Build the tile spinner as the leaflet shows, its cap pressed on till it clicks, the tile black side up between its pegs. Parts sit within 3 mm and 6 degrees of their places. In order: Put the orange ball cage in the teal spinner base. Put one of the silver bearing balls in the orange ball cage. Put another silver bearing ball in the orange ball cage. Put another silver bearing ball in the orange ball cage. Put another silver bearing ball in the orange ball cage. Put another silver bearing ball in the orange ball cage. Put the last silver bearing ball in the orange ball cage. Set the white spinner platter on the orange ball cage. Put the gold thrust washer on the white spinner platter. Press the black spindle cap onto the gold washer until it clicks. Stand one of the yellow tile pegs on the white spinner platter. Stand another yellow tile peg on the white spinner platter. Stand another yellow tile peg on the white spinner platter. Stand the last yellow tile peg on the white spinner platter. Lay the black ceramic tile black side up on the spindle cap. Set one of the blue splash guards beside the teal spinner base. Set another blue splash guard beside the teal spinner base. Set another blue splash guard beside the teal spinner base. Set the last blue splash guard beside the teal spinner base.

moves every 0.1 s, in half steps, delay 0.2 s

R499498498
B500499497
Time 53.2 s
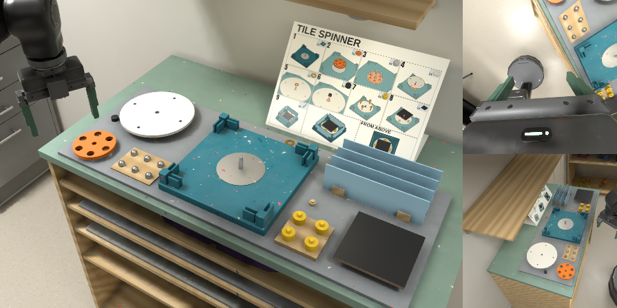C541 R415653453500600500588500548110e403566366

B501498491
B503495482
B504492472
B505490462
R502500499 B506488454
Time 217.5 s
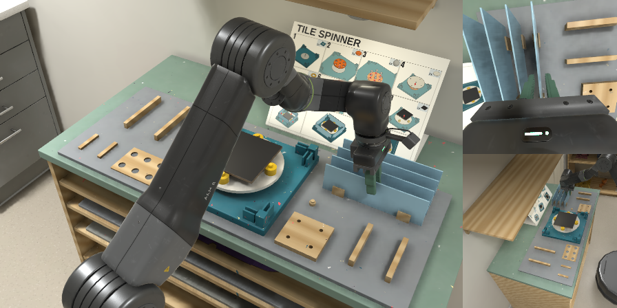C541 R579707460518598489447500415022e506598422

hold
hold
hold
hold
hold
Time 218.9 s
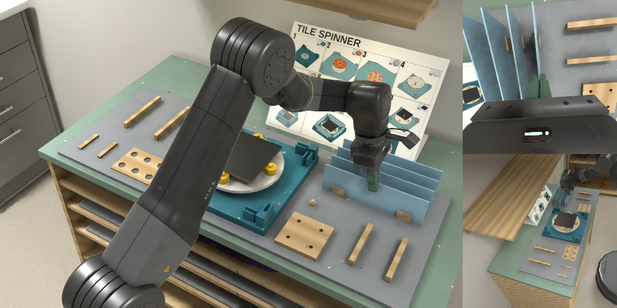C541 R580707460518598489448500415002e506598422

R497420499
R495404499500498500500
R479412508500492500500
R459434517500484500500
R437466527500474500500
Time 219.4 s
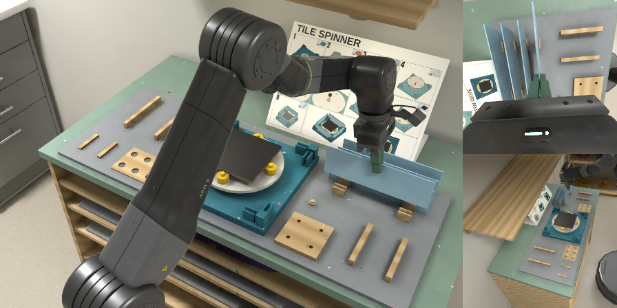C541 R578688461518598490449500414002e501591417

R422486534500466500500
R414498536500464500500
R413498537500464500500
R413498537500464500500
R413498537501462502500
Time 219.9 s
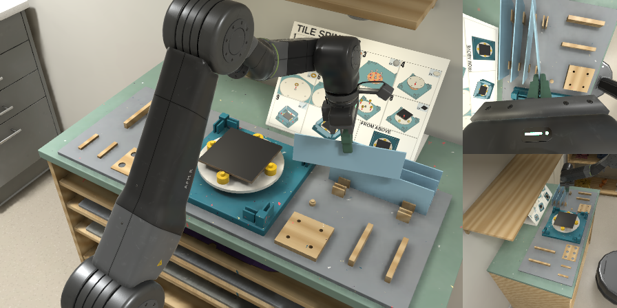C541 R558684470521598495477500403002e488583415

R413500537499462503500
R413498537500464500500
R413498537500464500500
R414498536501464502500
R414500536501462502500
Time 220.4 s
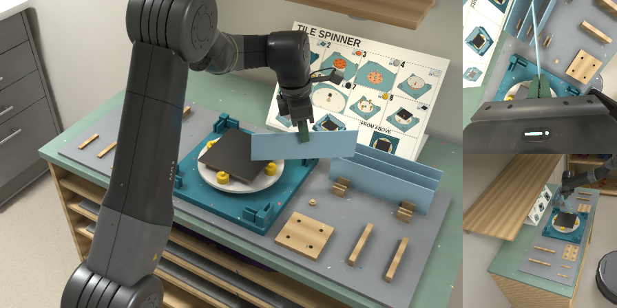C541 R535684480521598502511500401002e476579415

R414498536500462500500
R412496535500464500500
R412498535501464502500
R414500536501464502500
R414498536501464502500
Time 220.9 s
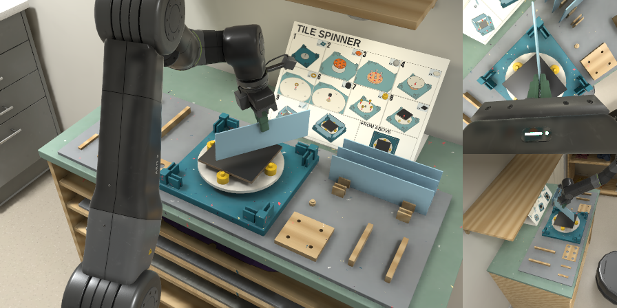C541 R512684490519598509544500410002e466577415

R412498535500462500500
R412498535500462500500
R414498536501464502500
R416500535501464502500
R419510531500466500500
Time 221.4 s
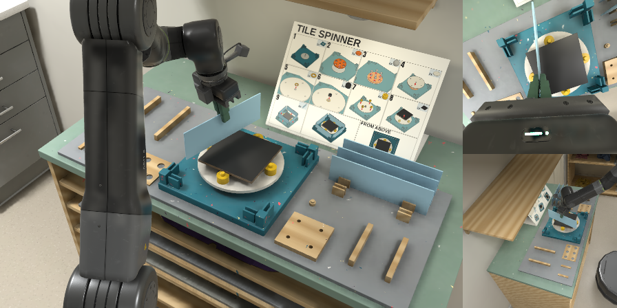C541 R489684501514598515572500430002e457577417

R430520527500470500500
R458526515501482502500
R484526505501492502500
R499518498
hold
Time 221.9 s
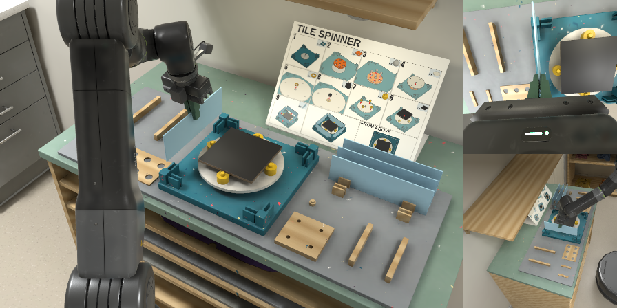C541 R474690507510598517585500447002e452580422

hold
hold
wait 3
R501498495
hold
hold
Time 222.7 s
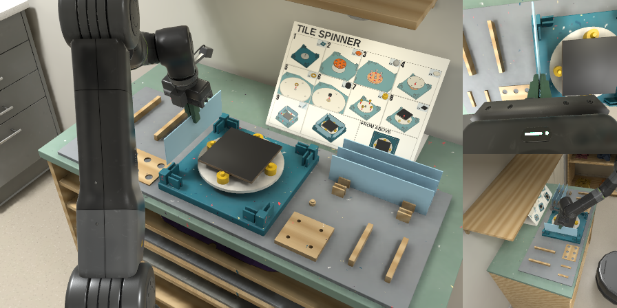C541 R474691507510598517585500447002e452580422

hold
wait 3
R501504497
R503512498
R503518498
R501520497
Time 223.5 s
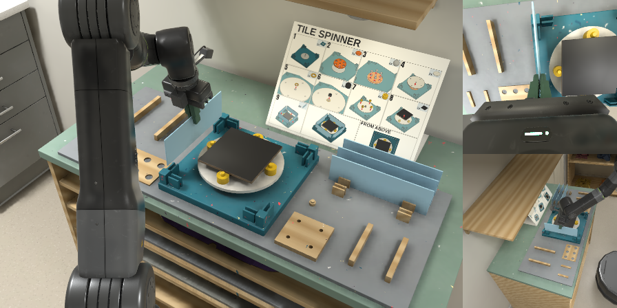C541 R475692507510598517585500447002e452581423

R500518496
R500512496
R501504497
hold
hold
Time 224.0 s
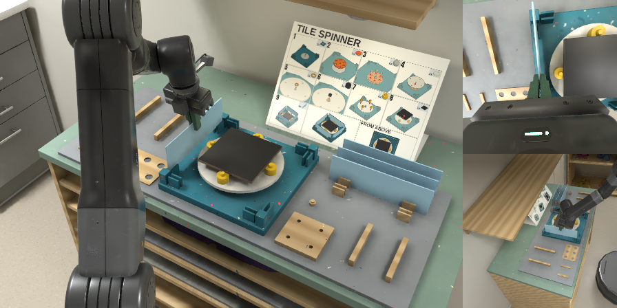C541 R475696507510598517585500447002e452582425

hold
R501508497
R501520497
R499524498
R499518498500500500520
R501510497
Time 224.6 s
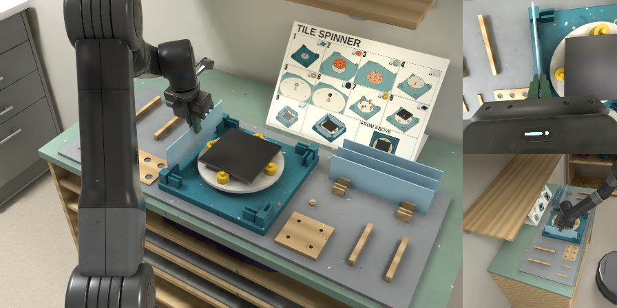C541 R475700507510598517585500447002e452584427

hold
hold
hold
hold
R501478497
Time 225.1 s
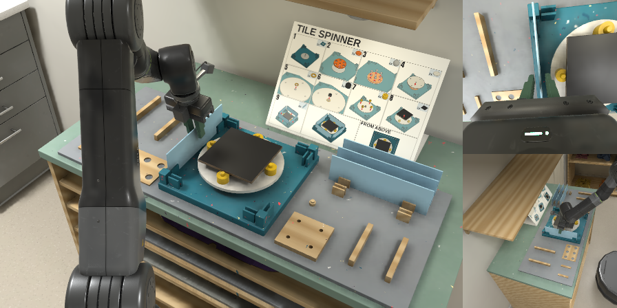C541 R475701507510598517585500447022e452584428

R504458495500502500500
R525448488500510500500
R551456480500520500500
R573472474500530500500
R586490469500536500500
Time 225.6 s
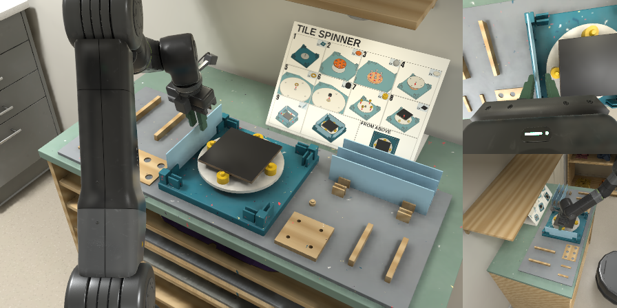C541 R480692505512598516581500441022e454581423

R590498468500536500500
R589498467500536500500
R589498467501536497500
R588498465501538497500
R589498467500536500500
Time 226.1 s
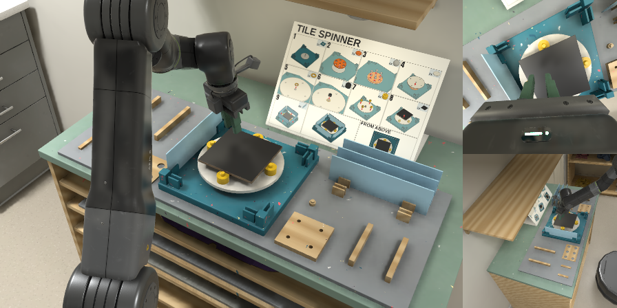C541 R503691497516598512557500418022e464580421

R589498467500536500500
R589500467499536498500
R588498468499536498500
R588498468500538500500
R588498468502538499500
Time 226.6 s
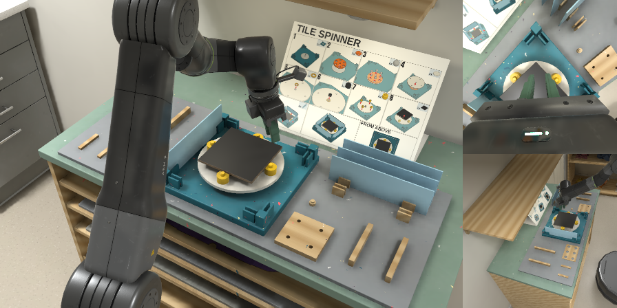C541 R527691488519598505527500404022e474582421

R587500466499536498500
R588498468499536498500
R588498468500536500500
R587498466500536500500
R587498466501536497500
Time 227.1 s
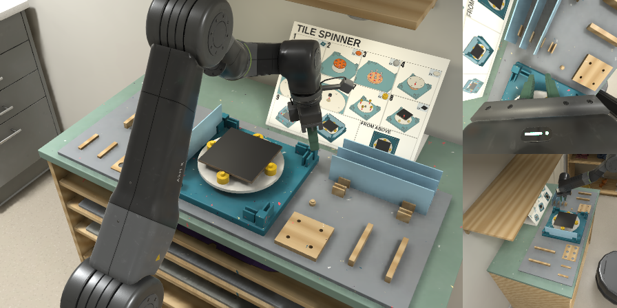C541 R551691480520598498493500400022e486587422

R588498468501536497500
R586498469499536498500
R585500467500536500500
R580506470500534500500
R572512472499530498500
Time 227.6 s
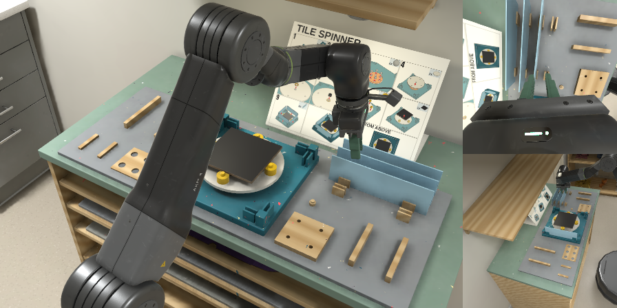C541 R574691472519598492460500408022e500594422

R544522484499518498500
R515524494
R499516498502502499500
hold
hold
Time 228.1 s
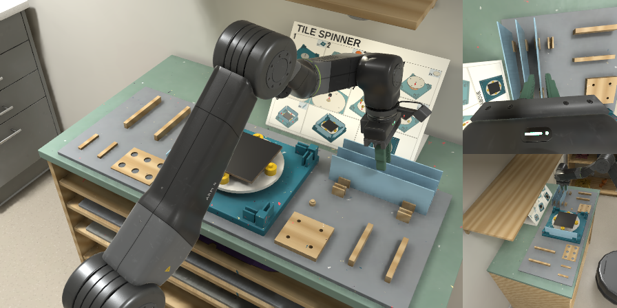C541 R585696468517598489447500415022e507601424

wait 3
R496498500
hold
R496498500
hold
hold
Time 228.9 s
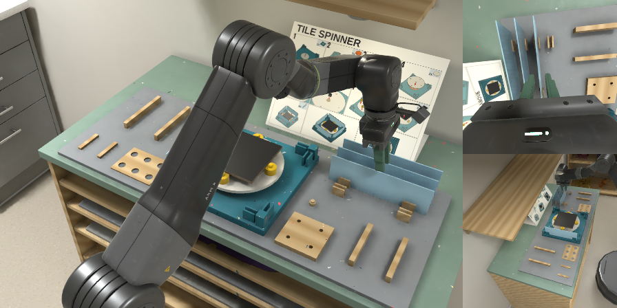C541 R584697468518598489447500415022e507600424

R500510500
R500524500
R498536501
R498540501
R498534501
R497524499
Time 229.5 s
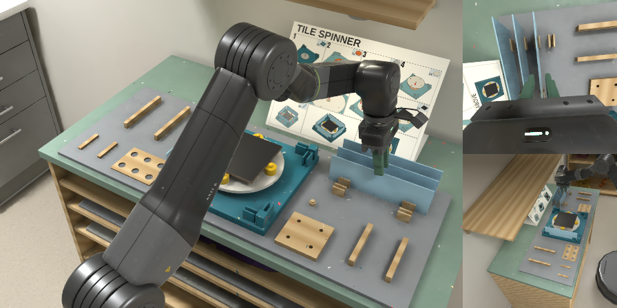C541 R584702469517598489447500415022e508603426

R497512499
hold
R499498498
R499498498500500500478
hold
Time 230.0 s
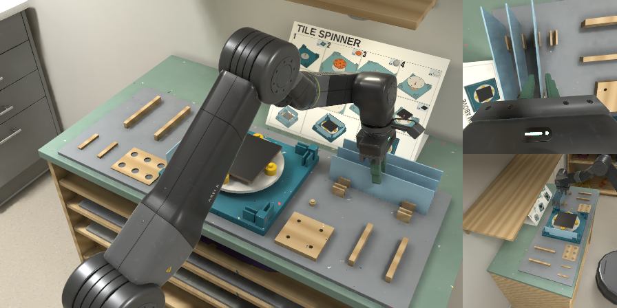C541 R585707469517598489447500415022e509605427

hold
hold
hold
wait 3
R497478499
R497452499
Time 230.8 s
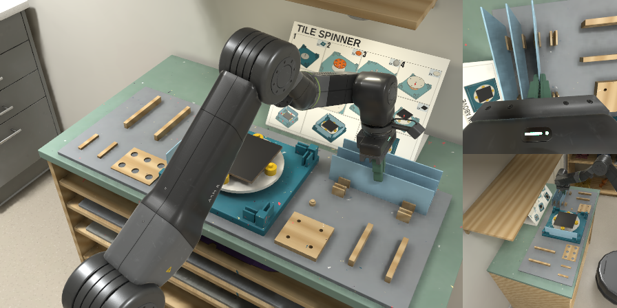C541 R585707469517598489447500415002e509605427

R495422499
R485408497
R456414496
R426436492
R404464491
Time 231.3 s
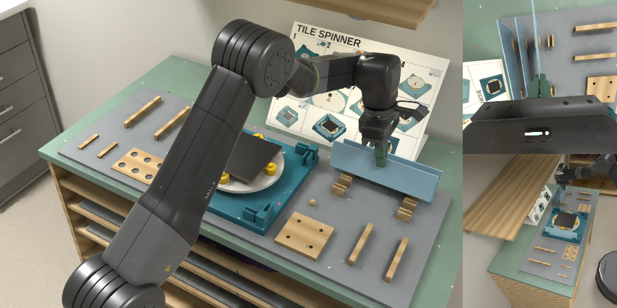C541 R582691469518598490447500415002e503596422

R396486491
R393498491
R392498489
R392498489
R392498489
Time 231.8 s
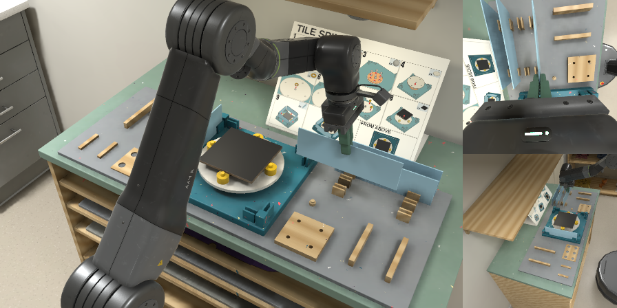C541 R557685467518598489447500415002e486582415

R393500491
R392498489
R393498488
R393498488
R394500490
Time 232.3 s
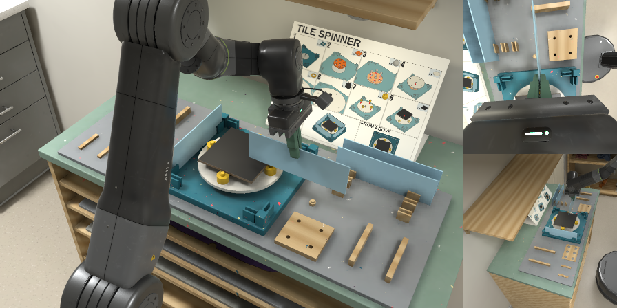C541 R528684464518598489447500415002e471574408

R393498491
R393498488
R396500489
R403510489
R416520491
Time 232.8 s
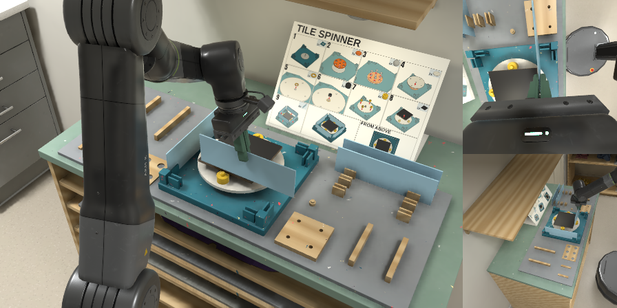C541 R500685461518598489447500415002e459570401

R449524495
R480526498
R499518498
R502506499500500500500
hold
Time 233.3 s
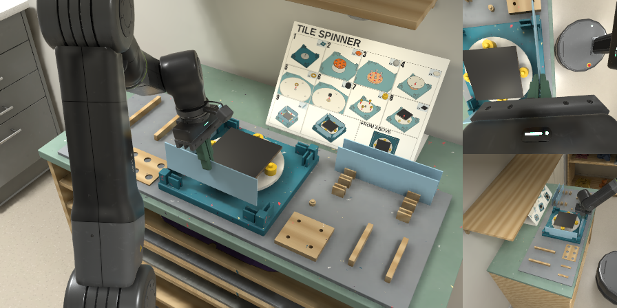C541 R485690460518598489447500415002e455570402

hold
hold
hold
R502500496
hold
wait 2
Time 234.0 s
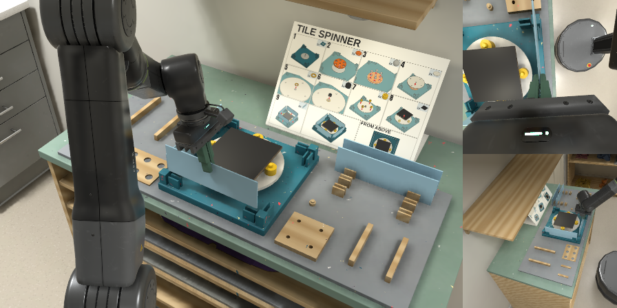C541 R485691460518598489447500415002e455570402

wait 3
R500506500
R498514501
R499518498
R499518498
R501518497
R501514497
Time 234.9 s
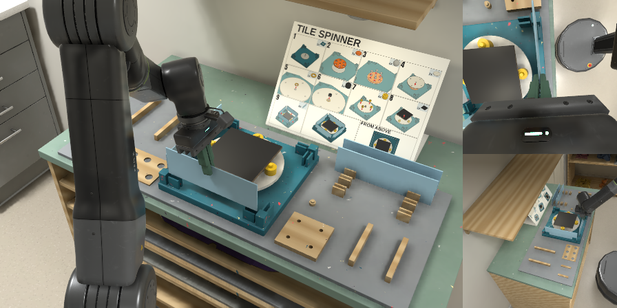C541 R485694460518598489447500415002e455571405

R501508497
hold
hold
hold
R499508498
